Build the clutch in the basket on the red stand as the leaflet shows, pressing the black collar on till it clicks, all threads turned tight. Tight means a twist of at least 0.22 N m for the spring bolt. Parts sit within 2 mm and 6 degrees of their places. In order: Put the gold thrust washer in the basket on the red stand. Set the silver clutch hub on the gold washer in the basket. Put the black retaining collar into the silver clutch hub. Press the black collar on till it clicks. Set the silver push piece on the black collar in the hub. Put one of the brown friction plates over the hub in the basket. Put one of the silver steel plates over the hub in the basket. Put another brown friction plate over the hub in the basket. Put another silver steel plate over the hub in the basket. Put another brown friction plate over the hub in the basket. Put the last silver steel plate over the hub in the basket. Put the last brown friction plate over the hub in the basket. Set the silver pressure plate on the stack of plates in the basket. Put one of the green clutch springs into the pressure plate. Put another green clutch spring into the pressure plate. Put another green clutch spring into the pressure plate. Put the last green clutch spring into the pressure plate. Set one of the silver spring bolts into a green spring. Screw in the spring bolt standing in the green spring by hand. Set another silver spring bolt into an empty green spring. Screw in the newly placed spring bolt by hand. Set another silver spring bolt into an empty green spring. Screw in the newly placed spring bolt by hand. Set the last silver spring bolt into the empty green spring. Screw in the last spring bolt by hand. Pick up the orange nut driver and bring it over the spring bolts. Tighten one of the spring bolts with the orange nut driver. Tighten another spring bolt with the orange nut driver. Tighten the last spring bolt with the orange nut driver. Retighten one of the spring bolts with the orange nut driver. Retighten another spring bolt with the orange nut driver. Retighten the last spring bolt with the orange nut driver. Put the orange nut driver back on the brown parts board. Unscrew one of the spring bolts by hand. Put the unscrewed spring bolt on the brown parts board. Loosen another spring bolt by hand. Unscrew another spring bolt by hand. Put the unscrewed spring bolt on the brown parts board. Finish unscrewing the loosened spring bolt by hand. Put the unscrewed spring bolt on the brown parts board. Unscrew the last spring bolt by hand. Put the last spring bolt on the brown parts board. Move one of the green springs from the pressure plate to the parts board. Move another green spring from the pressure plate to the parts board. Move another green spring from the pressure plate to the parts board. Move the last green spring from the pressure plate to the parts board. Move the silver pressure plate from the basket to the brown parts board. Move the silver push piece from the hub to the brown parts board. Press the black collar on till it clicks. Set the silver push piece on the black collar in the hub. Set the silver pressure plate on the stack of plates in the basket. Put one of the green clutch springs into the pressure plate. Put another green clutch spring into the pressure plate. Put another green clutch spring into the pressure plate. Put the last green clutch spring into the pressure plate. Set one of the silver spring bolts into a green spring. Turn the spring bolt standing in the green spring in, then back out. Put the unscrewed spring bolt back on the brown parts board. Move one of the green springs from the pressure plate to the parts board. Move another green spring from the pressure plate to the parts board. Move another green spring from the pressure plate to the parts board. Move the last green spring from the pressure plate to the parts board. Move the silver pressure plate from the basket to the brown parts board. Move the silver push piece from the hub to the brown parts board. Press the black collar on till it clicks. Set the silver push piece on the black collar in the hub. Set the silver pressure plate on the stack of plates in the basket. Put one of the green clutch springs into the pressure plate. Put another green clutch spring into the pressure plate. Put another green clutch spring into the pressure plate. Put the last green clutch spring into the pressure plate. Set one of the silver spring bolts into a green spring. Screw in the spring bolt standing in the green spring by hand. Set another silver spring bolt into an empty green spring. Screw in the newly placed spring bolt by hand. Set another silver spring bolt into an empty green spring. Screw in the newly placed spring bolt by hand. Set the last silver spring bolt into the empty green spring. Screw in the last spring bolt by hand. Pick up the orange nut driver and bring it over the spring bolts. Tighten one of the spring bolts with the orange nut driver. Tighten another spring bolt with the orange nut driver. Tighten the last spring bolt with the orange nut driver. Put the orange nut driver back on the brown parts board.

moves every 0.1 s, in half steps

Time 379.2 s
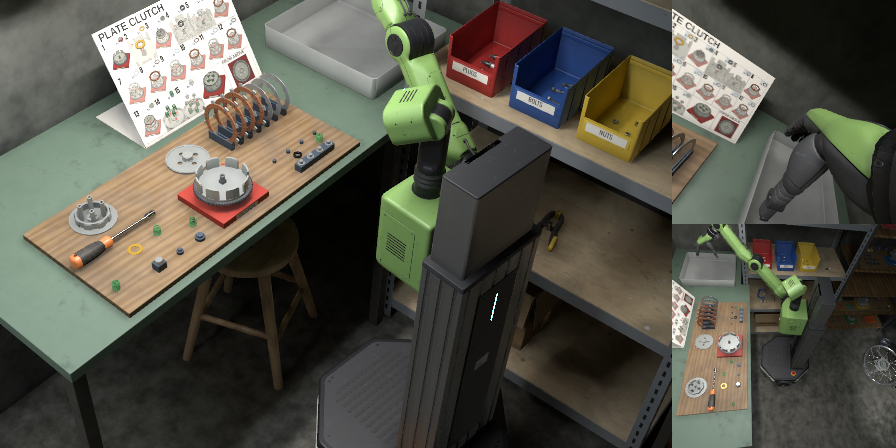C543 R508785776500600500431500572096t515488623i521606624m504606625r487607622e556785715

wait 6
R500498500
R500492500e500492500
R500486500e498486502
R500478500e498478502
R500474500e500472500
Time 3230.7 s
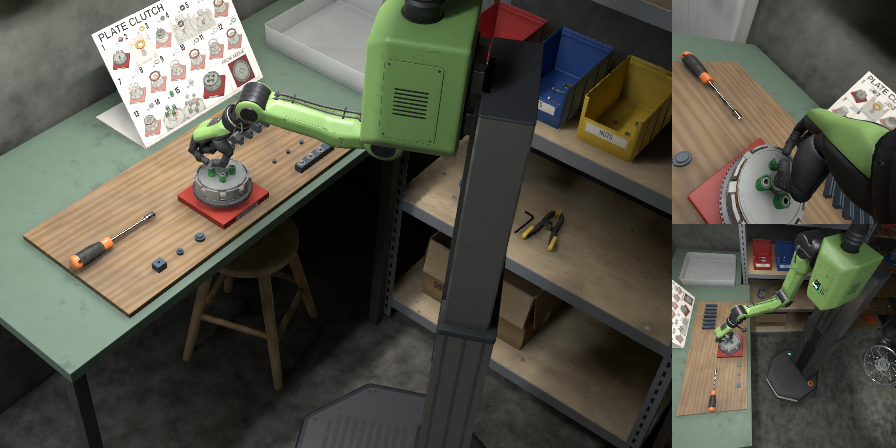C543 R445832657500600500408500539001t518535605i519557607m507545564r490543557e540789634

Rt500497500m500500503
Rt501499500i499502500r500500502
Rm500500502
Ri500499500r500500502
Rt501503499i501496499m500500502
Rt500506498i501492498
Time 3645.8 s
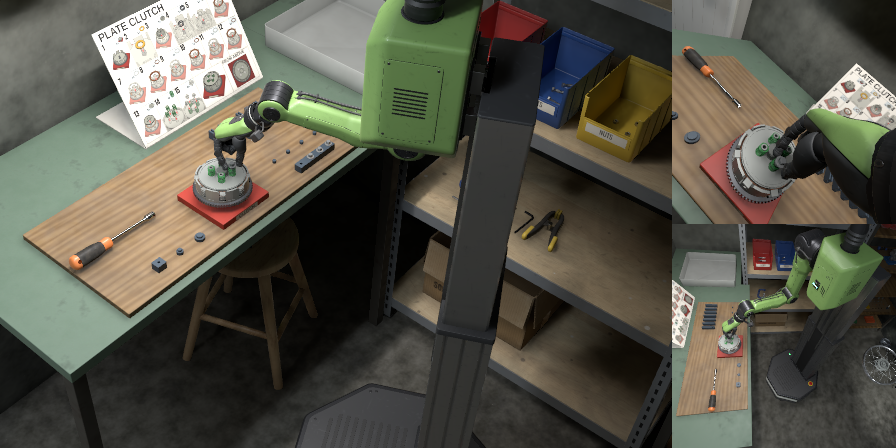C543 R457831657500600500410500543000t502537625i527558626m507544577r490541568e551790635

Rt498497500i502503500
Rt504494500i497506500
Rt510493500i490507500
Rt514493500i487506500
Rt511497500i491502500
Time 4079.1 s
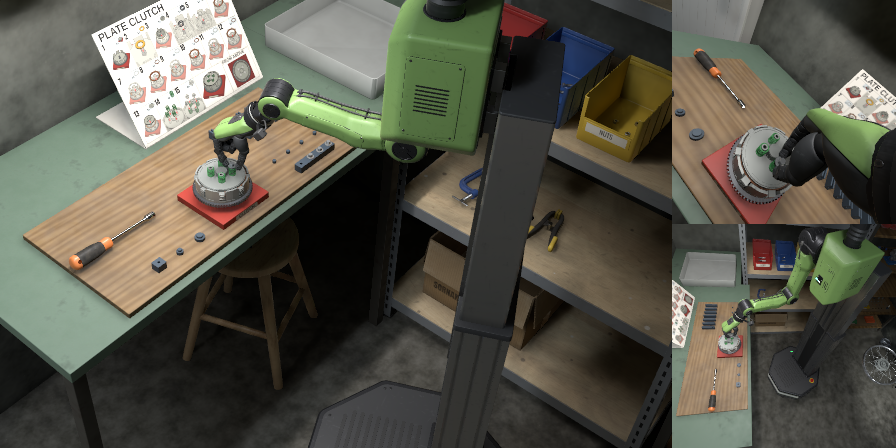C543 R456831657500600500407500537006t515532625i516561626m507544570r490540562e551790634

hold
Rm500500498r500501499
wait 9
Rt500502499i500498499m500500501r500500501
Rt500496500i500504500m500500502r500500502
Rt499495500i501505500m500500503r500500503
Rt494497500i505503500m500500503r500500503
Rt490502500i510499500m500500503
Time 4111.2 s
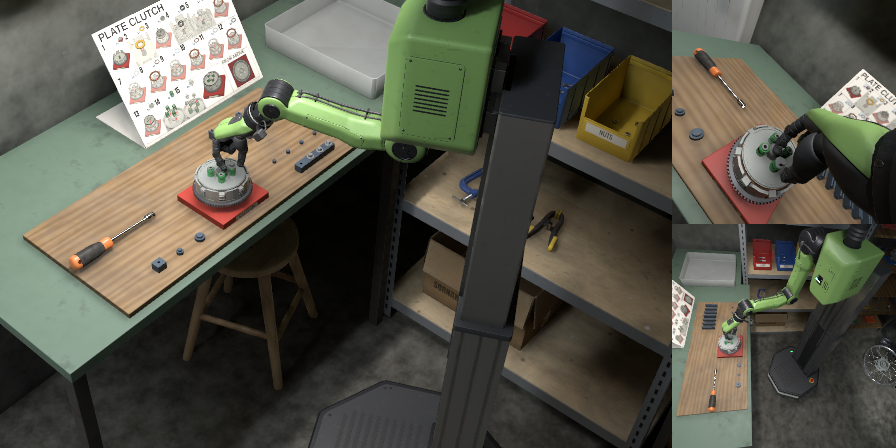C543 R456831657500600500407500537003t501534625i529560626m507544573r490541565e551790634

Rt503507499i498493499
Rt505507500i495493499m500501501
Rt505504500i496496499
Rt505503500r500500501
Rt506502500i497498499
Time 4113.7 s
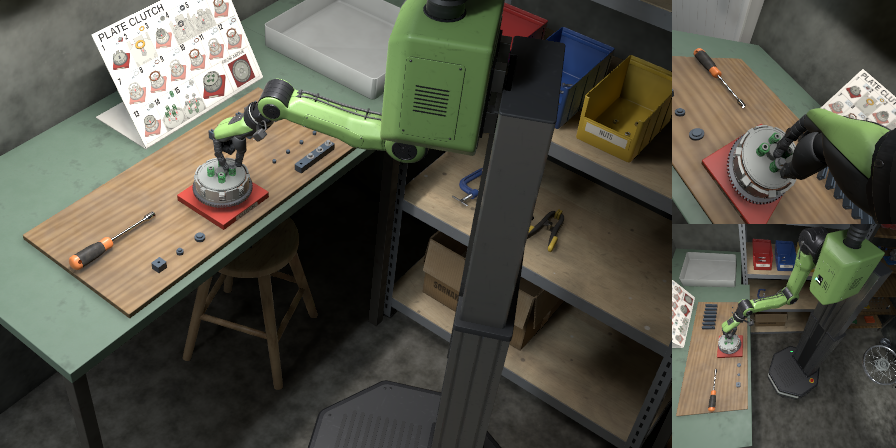C543 R456831657500600500407500537000t504537625i525557626m507545575r490541567e551790634

Rt508502499i496498499
Rt508502499i495498499
Rt509502499i495498499
Rt509503499i495497499
Rt508504499
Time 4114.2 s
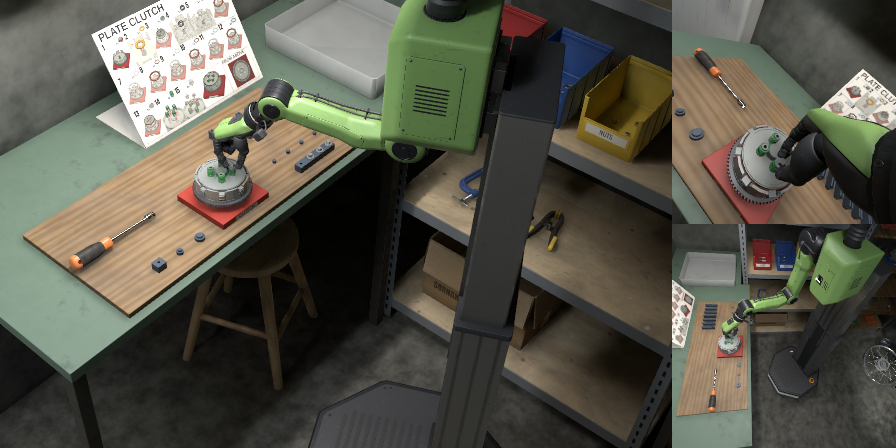C543 R456831657500600500407500536005t512532625i517561626m507545575r490541567e551790634

Ri498495499
Rt503498500i498502500
Rt502495500i498505500
Rt500496499i500505499
Rt494498500i505502500
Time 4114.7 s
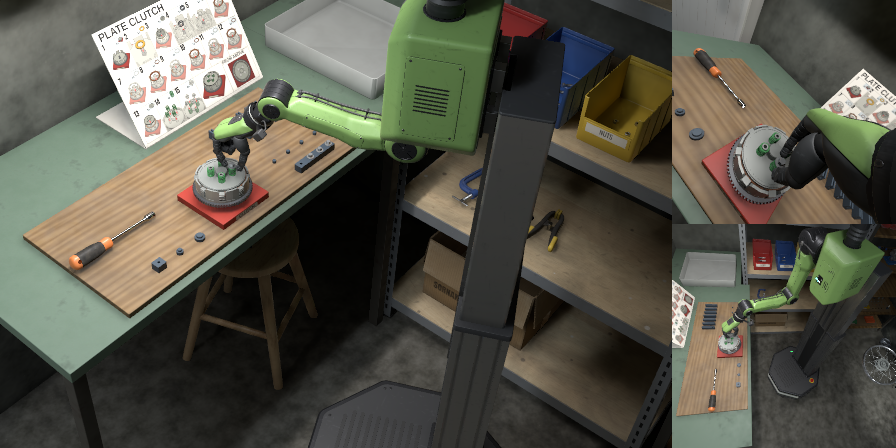C543 R456831657500600500407500537012t515528624i515565626m507545575r490541567e551790634

Rt488502500i511498500
Rt487506500i513494500
Rt491508500i509493500
Rt498508500i503493499
Rt503507500i497493499
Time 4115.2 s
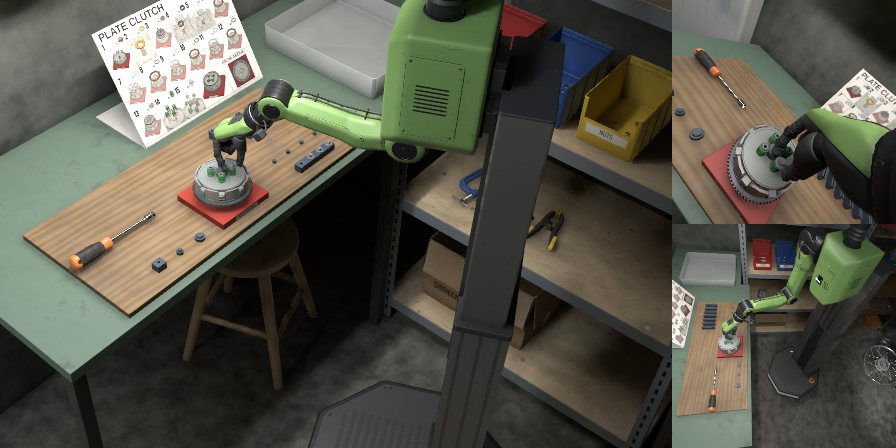C543 R456831657500600500407500537000t502536625i529557626m507545575r490541567e551790634

Rt506507499i495493498
Rt505503499i496496499
Rt505502499i497497499
Rt506502500i497498499
Rt507502500i496498499
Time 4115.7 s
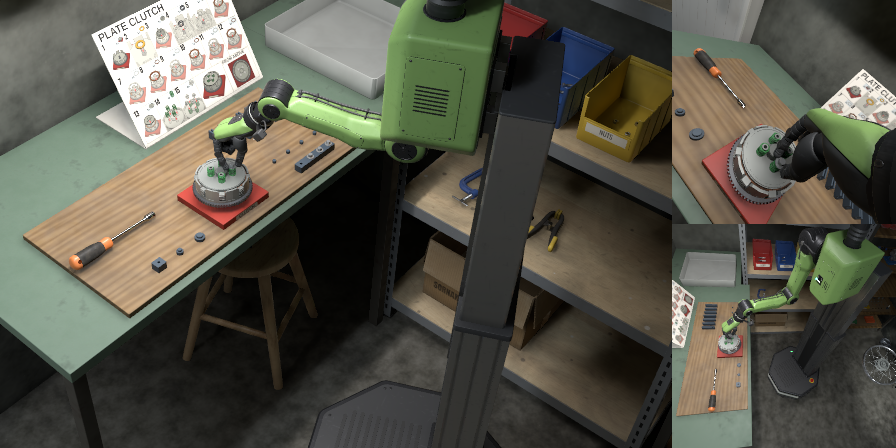C543 R456831657500600500407500536000t505536624i524557626m507545575r490541567e551790634

Rt508501500i495498499
Rt509502499i495498499
Rt509503499i494497499
Rt509504498
hold
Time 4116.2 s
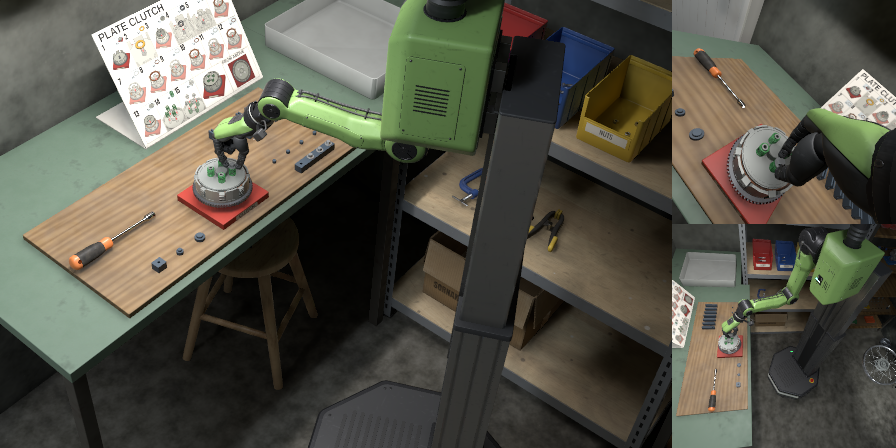C543 R456831657500600500407500536005t513533624i516561627m507545575r490541567e551790634

Rt504499500i499501500
Rt502496500i499504499
Rt501495500i499505499
Rt497497500i503503500
Rt491500500i509500500
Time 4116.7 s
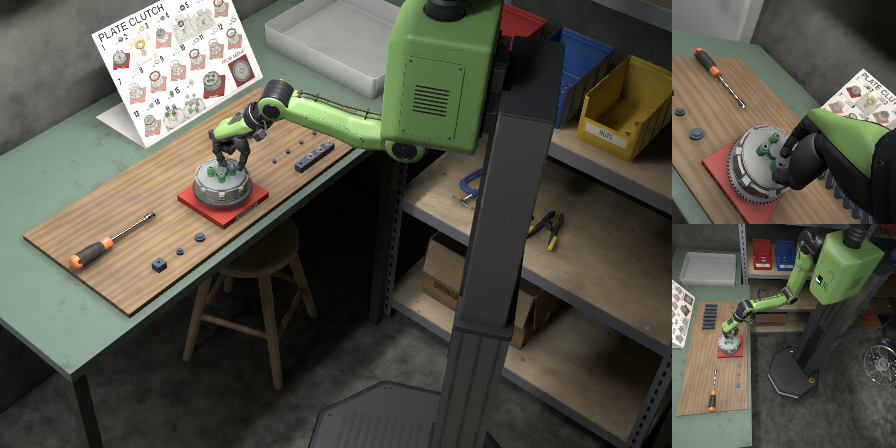C543 R456831657500600500407500537012t514528624i517565626m507545575r490541567e551790634

Rt487505500i513496500
Rt488507500i511493500
Rt494507500i504493500
Rt501507500i498493499
Rt505507500i495493499
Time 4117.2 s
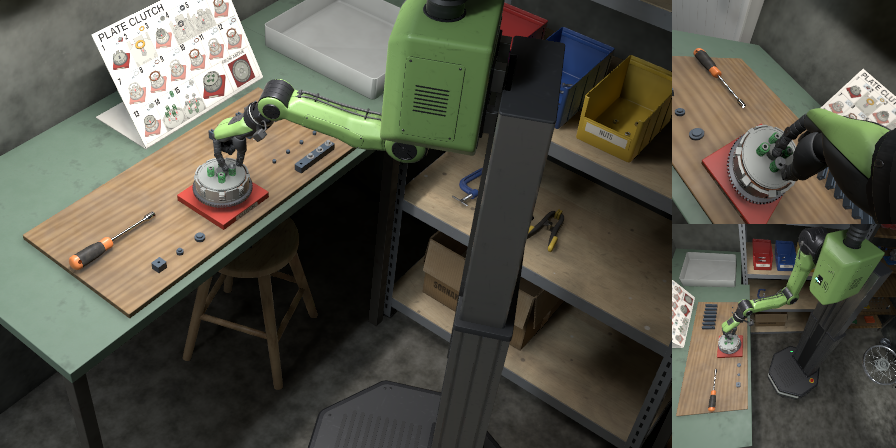C543 R456831657500600500407500537000t502537625i527556626m507545575r490541567e551790634

Rt506505500
Rt505503500i497497499
Rt505502499
Rt507502499i497498498
Rt508501499i496498498
Rt509502499i495498498
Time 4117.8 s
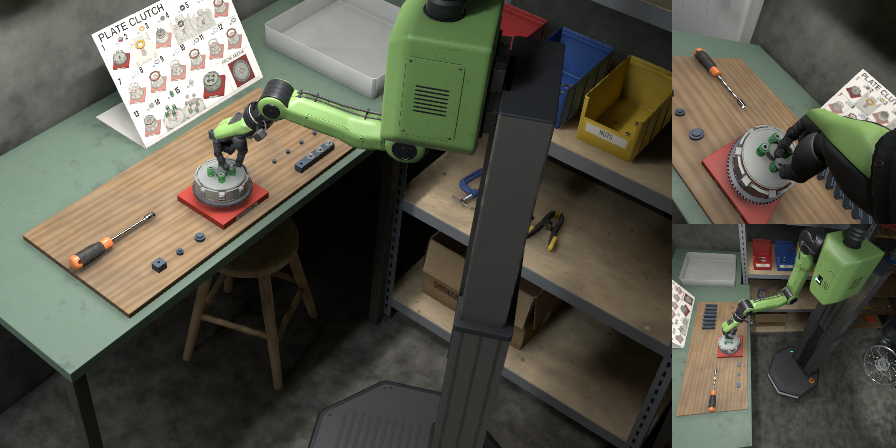C543 R456831657500600500407500536001t506535624i523558626m507545575r490541567e551790634

Rt509502499i494498499
Rt509503499i495497499
hold
Rt505499500i498501500
Rt503497500i499503500
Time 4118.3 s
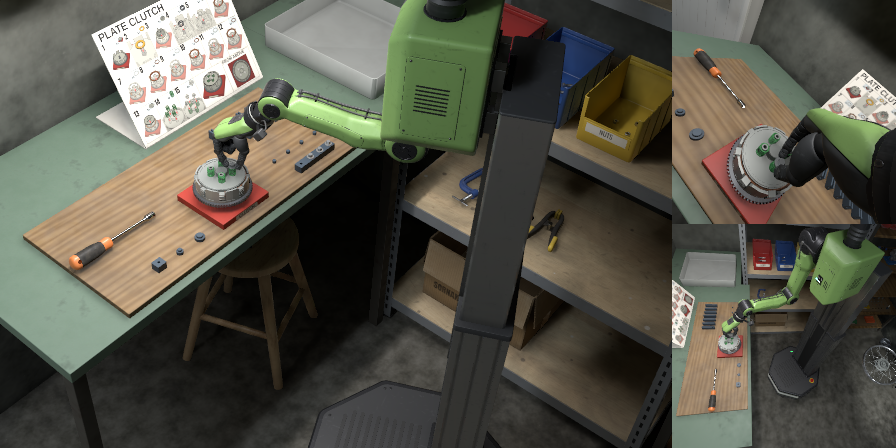C543 R456831657500600500407500536006t514532624i516561626m507545575r490541567e551790634

Rt502495500i499505500
Rt499496500i501504500
Rt492499500i506501500
Rt487503500i511497500
Rt487507500i512494500
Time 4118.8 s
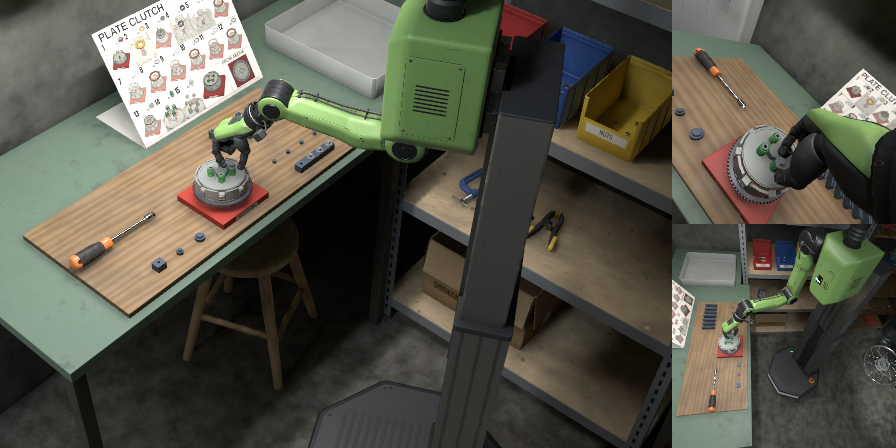C543 R456831657500600500407500537011t508529625i522564626m507545575r490541567e551790634

Rt492508500i507493500
Rt499507500i501493500
Rt504507500i496493499
Rt506506499i496493498
Rt506503500i497497499
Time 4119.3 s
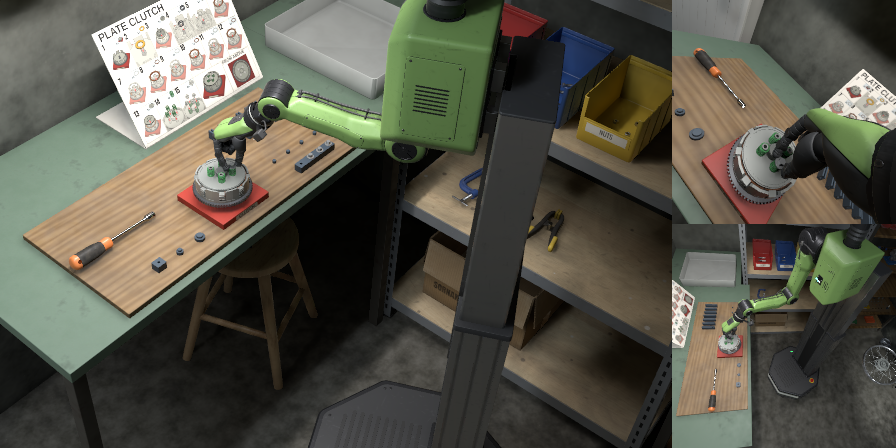C543 R456831657500600500407500537000t503538625i526556626m507545575r490541567e551790634

Ri497497499
Rt506502500i496498499
Rt507502499i496498499
Rt508501499i495498499
Rt509502499i495498499
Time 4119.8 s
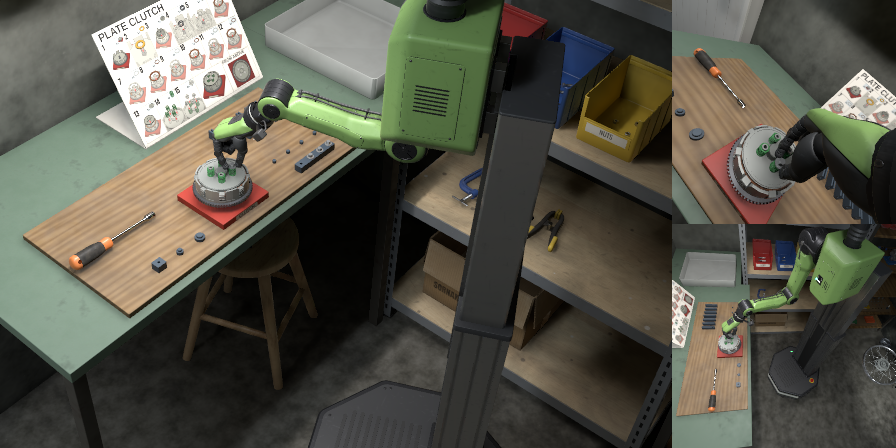C543 R456831657500600500407500536002t507535625i522559626m507545575r490541567e551790634

Rt509503499i495497498
Rt508504498i496496498
Rt507505499
Rt504498500i499502500
Rt502495500i499505500
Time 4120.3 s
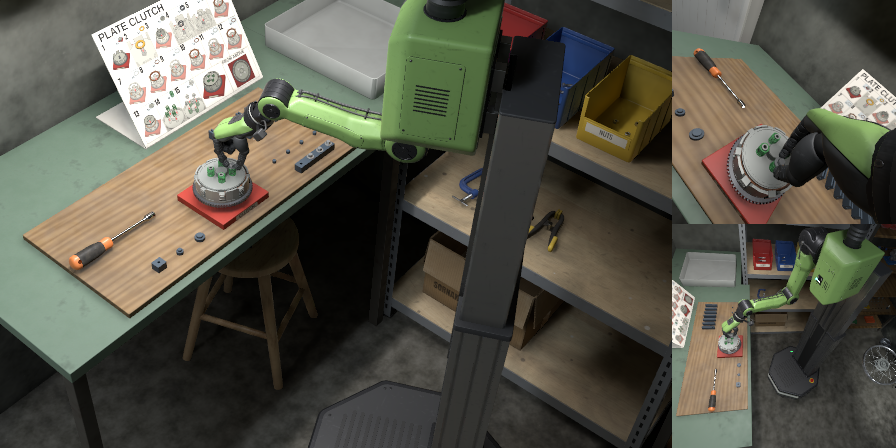C543 R456831657500600500407500536006t515532625i516561626m507545575r490541567e551790634

hold
Rt495497500i504503500
Rt490501500i510499500
Rt486506500i513495500
Rt490508500i510493500
